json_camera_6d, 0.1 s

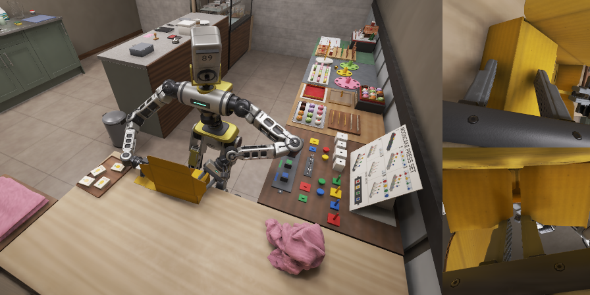R -297 129 1119, 93 33 -14, 31 -51 80, 13. L -93 178 1057, -67 71 21, -74 -62 -25, 47. Base. Camera 1780, 0 -72 -69
{"right": {"position": [-0.297, 0.129, 1.119], "rotation": [-0.195, 0.791, 0.580, 0.305, -0.513, 0.802], "gripper": 0.013}, "left": {"position": [-0.093, 0.178, 1.057], "rotation": [0.043, 0.323, -0.945, -0.741, -0.625, -0.247], "gripper": 0.047}, "base": [0.000, 0.000, 0.000]}

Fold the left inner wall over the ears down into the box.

{"right": {"position": [-0.299, 0.136, 1.126], "rotation": [-0.217, 0.774, 0.595, 0.305, -0.525, 0.794], "gripper": 0.016}, "left": {"position": [-0.095, 0.182, 1.061], "rotation": [0.011, 0.302, -0.953, -0.786, -0.587, -0.194], "gripper": 0.047}, "base": [0.000, 0.000, 0.000]}
